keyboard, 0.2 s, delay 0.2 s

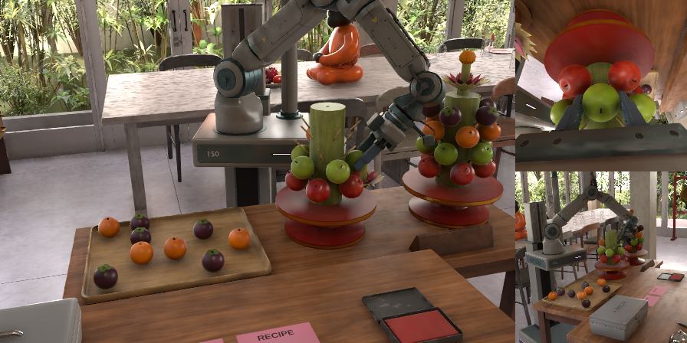R 225 407 1091, -66 75 4, -6 0 -100, 51. Base. Camera 590, -1 37 93, 100 2 0

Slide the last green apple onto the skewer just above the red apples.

> r1 z19
